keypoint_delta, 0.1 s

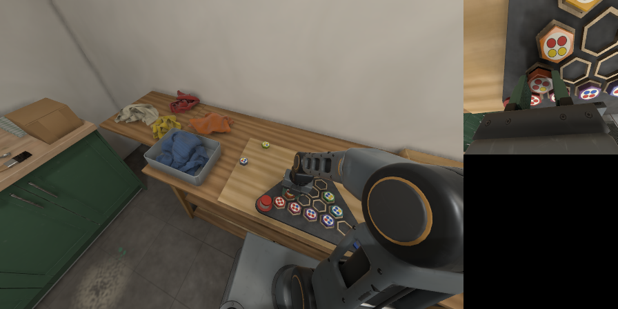R 241 578 293, 0 100 -1, 92 0 -40, 38. Base. Camera 635, 0 76 65, 100 0 0

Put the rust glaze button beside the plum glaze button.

R500506500506499497494499503 B500500500
